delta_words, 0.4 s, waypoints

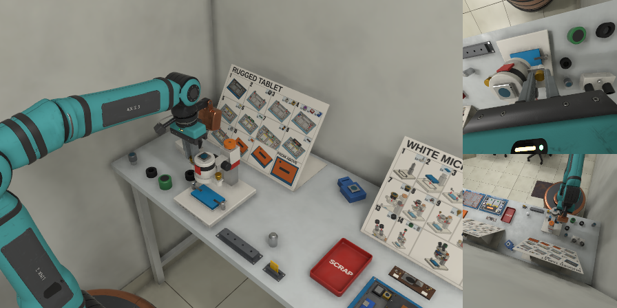R -142 773 971, 5 100 -5, -74 7 67, 19. Base. Camera 934, -2 62 78, 100 3 0

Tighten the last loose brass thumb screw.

R up 1 tipaway 2 cw 49 tipright 3 close 5 B500500500
